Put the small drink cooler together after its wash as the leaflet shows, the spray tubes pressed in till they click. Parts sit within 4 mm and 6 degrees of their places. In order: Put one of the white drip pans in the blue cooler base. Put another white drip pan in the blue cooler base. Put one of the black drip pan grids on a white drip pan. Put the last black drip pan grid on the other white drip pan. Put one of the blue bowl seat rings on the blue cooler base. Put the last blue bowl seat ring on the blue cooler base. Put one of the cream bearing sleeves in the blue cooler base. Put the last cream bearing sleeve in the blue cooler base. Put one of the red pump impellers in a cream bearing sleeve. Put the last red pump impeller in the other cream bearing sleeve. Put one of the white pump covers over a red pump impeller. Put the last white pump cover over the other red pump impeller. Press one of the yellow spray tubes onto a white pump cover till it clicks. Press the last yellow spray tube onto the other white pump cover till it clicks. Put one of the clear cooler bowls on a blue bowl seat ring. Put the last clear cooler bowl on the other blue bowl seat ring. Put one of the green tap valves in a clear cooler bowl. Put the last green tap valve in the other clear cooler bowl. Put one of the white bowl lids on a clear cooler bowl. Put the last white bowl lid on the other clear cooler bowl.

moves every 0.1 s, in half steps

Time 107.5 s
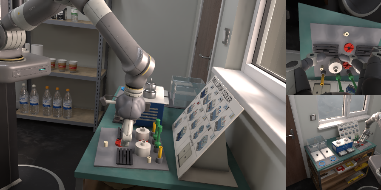C518 R495608460492599508490492599038t500467658i530620661m500528660r470620661e432490506

R509526471499488498500t500496505i500503498m500496499r500503497
R503514486499494498500t500494503i500504496m500499500r500505495
R499504494t500500498
Rm500502500
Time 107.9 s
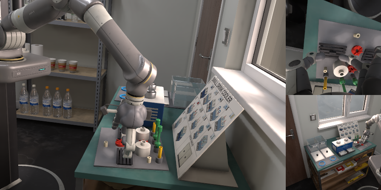C518 R497611456492599507483492598039t500464660i530623658m500526660r470619662e433494502

Rt500503497
Rt500504499m500501500r500506495
Ri500500501m500498499r500505495
Rt500504499i500496504m500494498r500502498
